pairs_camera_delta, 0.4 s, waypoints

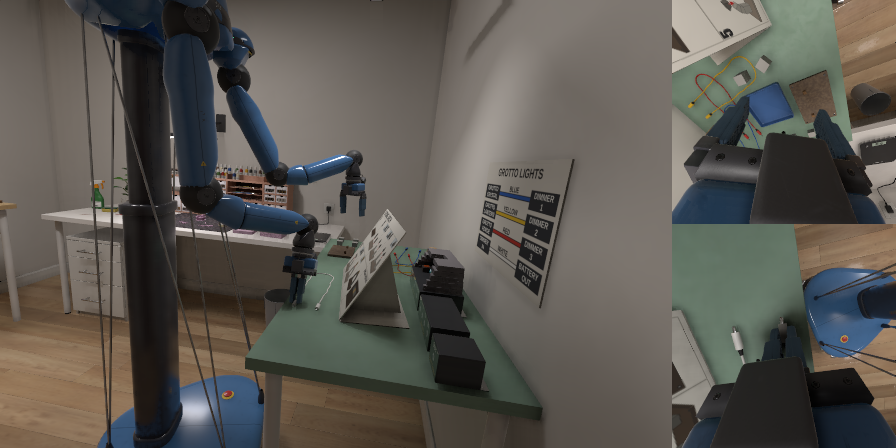R -120 224 904, -13 98 -16, -99 -10 14, 10. L 70 -52 1302, -2 98 20, -73 -15 67, 94. Base. Camera 422, 8 -98 -20

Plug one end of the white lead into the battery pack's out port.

R: position x=+13 y=-9 z=-25 rotation rx=+0.1 ry=+0.0 rz=+0.0 grip=-10 | base forward=+0 left=+0 turn_left=+0.0
